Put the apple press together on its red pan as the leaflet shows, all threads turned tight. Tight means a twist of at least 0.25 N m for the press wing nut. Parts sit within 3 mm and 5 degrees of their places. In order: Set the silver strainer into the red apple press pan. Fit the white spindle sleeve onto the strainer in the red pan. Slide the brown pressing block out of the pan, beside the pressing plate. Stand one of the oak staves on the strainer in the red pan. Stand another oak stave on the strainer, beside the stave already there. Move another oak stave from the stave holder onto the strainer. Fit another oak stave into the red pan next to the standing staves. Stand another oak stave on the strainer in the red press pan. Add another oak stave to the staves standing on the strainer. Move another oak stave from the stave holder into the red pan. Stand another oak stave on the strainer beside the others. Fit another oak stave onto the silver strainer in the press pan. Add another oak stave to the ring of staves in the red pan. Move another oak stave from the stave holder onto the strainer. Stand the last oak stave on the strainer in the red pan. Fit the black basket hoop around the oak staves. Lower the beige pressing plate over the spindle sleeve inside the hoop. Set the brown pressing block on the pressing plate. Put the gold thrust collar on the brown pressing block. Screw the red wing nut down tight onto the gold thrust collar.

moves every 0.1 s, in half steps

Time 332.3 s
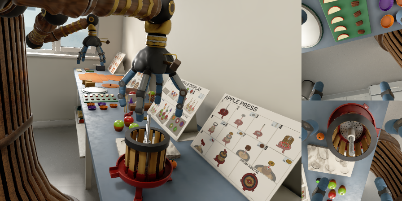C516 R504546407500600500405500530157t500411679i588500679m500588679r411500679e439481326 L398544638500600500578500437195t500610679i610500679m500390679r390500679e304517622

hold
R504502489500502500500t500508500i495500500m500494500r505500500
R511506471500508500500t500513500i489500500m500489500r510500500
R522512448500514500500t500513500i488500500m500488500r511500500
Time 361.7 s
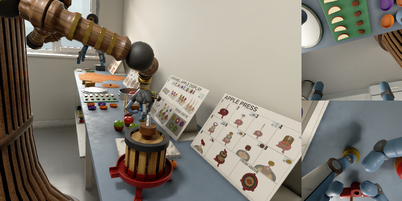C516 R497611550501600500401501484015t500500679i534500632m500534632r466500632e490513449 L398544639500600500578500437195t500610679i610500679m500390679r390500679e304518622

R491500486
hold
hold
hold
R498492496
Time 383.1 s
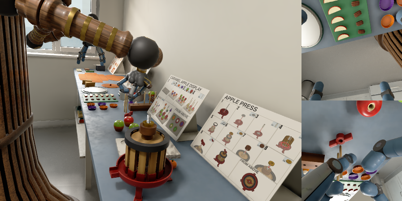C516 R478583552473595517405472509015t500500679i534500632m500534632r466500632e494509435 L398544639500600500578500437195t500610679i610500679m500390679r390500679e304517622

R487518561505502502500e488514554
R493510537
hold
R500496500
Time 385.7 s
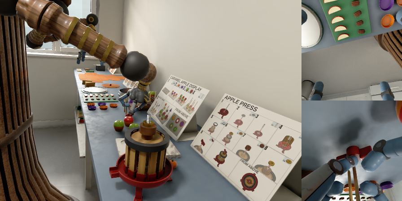C516 R480608560472594520405470508010t500504676i534500632m500534632r466500632e487521444 L398544639500600500578500437195t500610679i610500679m500390679r390500679e304517622

R538502487t500489506
R533502486t500488507
R526502490t500487507e504492503
R518502491t500487507
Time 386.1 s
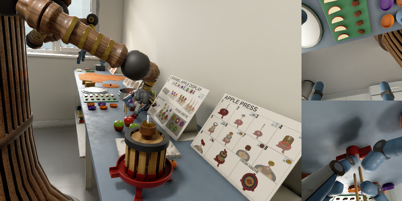C516 R487607558472594520405470508011t500504677i534500632m500534632r466500632e488520444 L398544639500600500578500437195t500610679i610500679m500390679r390500679e304517622

hold
hold
Rt500483508
hold
R501498497t500482508
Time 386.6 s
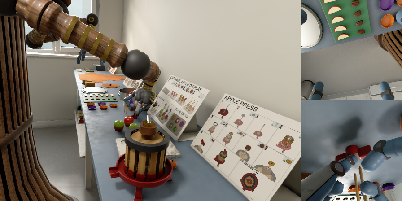C516 R488607558472594520405470508013t500502678i534500632m500534632r466500632e488520444 L398544639500600500578500437195t500610679i610500679m500390679r390500679e304517622

R503490496t500486507
R503470496t500485506
R498440496t500488505
R496416497t500499500e518458496
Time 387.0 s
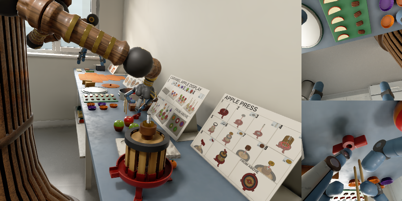C516 R488598558473594520405471509029t500486685i534500632m500534632r466500632e490517442 L398544639500600500578500437195t500610679i610500679m500390679r390500679e304517622

R498404496t500511495e519450498
R496414497t500513494e515458499
R497434499t500510495e511468504
R497458499t500504498
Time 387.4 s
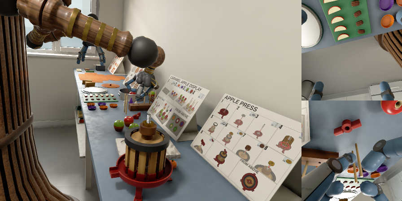C516 R488581558473594520405471509016t500499679i534500632m500534632r466500632e493508440 L398544639500600500578500437195t500610679i610500679m500390679r390500679e304517622

hold
hold
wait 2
Rt500495503i501500505m500501505r499500505
R499498498t500468510i512500525m500512525r489500525
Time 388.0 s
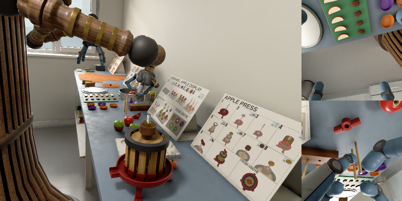C516 R488581558473594520405470509015t500500679i534500632m500534632r466500632e493507440 L398544639500600500578500437195t500610679i610500679m500390679r390500679e304517622

Rt500429510i540500544m500540544r460500544
Rt500414502i560500541m500560541r440500541
Rt500423491i558500522m500558522r441500522
Rt500460490m500536505r464500505
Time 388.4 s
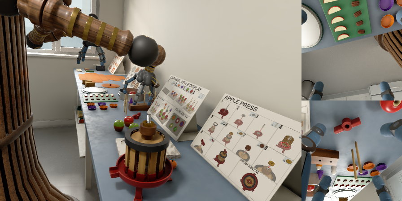C516 R488581558473594520405470509158t500412687i589500681m500589680r411500680e493507441 L398544639500600500578500437195t500610679i610500679m500390679r390500679e304517622

Rt500479491i520500498m500520498r480500498
Rt500491496
Rr494500499
Rm500502500
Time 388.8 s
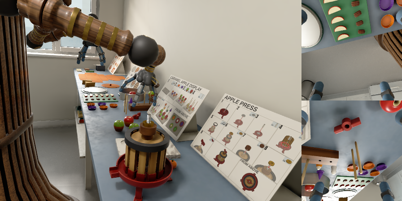C516 R488581558473594520405470509196t500391679i609500679m500609679r391500679e493507441 L398544639500600500578500437195t500610679i610500679m500390679r390500679e304517622

R496498497499498498500t500510500i496500500m500496500r505500500
R496502497497494495500t500515500i490500500m500489500r512500500
R497506499496490491500t500512499i488500500m500488500r512500500
R496510502493484486500t500507499i488500500m500489500r512500500
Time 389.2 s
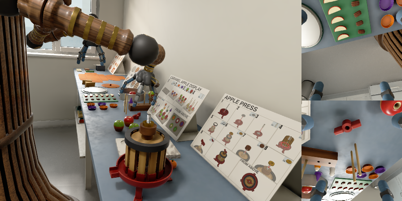C516 R488581558474595518404473506180t500402679i602500679m500602679r399500679e494506442 L398544639500600500578500437195t500610679i610500679m500390679r390500679e304517622

R496512500491480480500t500504500i488500500m500488500r512500500
R494514501490478478500t500504500i488500500m500488500r512500500
R496514500490478478500t500505500i488500500m500488500r512500500
R495516498491476480500t500507500i488500500m500488500r512500500
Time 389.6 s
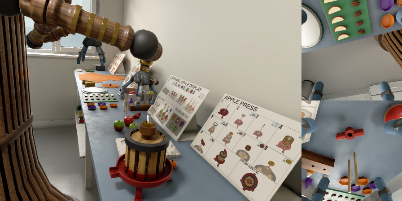C516 R488585558488599507401489490157t500409679i585500679m500586679r415500679e493502450 L398544639500600500578500437195t500610679i610500679m500390679r390500679e304517622

R495514498491478480500t500508500i488500500m500488500r512500500e497476535
R495510498492484484500t500508500i488500500m500488500r512500500
R497504499495490489500t500509500i488500500m500488500r512500500
Rt500509500i488500500m500488500r512500500
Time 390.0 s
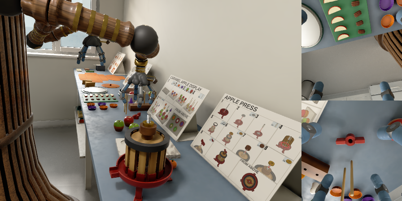C516 R488588558499600500403499478133t500419679i571500679m500572679r429500679e493498455 L398544639500600500578500437195t500610679i610500679m500390679r390500679e304517622

Rt500509500i488500500m500488500r512500500
R498500496t500509500i488500500m500488500r512500500
Rt500511500i488500500m500488500r512500500
Rt500512500i488500500m500488500r512500500
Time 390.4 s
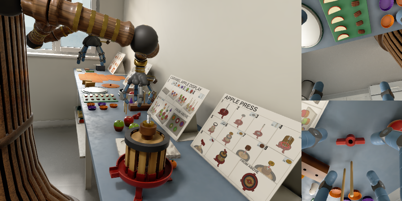C516 R488588558500600500403499477108t500431679i557500679m500558679r443500679e493498455 L398544639500600500578500437195t500610679i610500679m500390679r390500679e304517622

Rt500512500i488500500m500488500r512500500
Rt500512500i488500500m500488500r512500500
Rt500512500i488500500m500488500r512500500
Rt500512500i488500500m500487500r512500500
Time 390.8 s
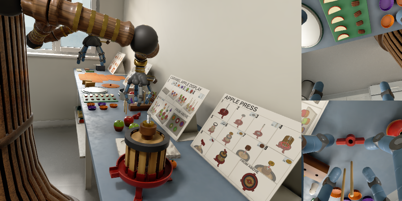C516 R488588558500600500403499477078t500446679i543500679m500544679r457500679e493498455 L398544639500600500578500437195t500610679i610500679m500390679r390500679e304517622

Rt500512500i489500500m500489500r511500500
R499502498t500512500i494500500m500494500r505500500
R499510498502498499500t500512500i496500500m500496500r504500500
R497516499t500501500i496500499m500496499r504500499
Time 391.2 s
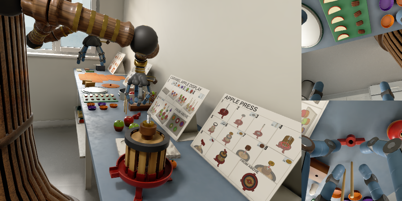C516 R488589558500600500403500477055t500459679i534500679m500534679r466500679e493499455 L398544639500600500578500437195t500610679i610500679m500390679r390500679e304517622

R499520498t500503498i492500497m500492497r508500497
R499522498t500504500i500501500m499500500r501500500
R499522498t500505499i498500499m500498499r502500499
R497520499t500506499i495500498m500495498r505500498
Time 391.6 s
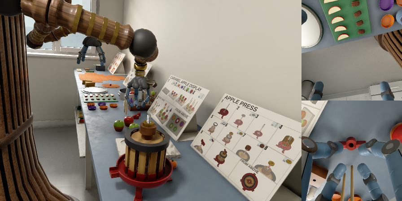C516 R488594558500600500403500477045t500466678i530500678m500530678r470500678e492502456 L398544639500600500578500437195t500610679i610500679m500390679r390500679e304517622

R497520499t500502501i502500501m500502501r497500501
R499520498t500501500i499500500m500499500r500499500
R499520498499498498500t500499501i505500502m500505502r495500502
R499520498
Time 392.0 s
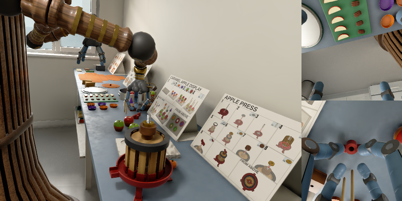C516 R488598558500600500403500476042t500468678i529500678m500529678r470500678e491504457 L398544639500600500578500437195t500610679i610500679m500390679r390500679e304517622

R497522499r497500501e495506509
R499522498
R499520498i501500500m500501500
R499520498
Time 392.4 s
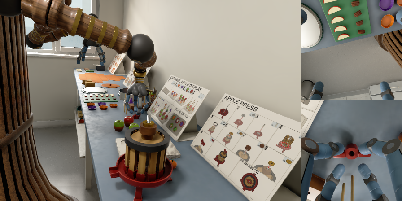C516 R489604559500600500403500476045t500467679i532500679m500532679r468500679e490506458 L398544639500600500578500437195t500610679i610500679m500390679r390500679e304517622

R499520498
R497520499
R496520497
R498516496
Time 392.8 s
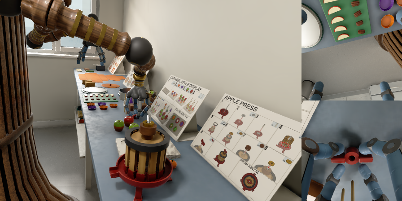C516 R488609559500600500403500476046t500467679i532500679m500533679r467500679e489509458 L398544639500600500578500437195t500610679i610500679m500390679r390500679e304517622

R499510498
R499504498
hold
hold
hold
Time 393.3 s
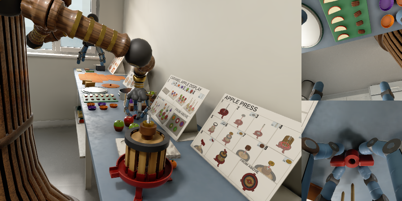C516 R489611559500600500403500476046t500467679i532500679m500533679r467500679e488510459 L398544639500600500578500437195t500610679i610500679m500390679r390500679e304517622

Rt500505500i495500500m500495500r505500500
hold
Rt500505500
Rt500505500i495500500m500495500r505500500
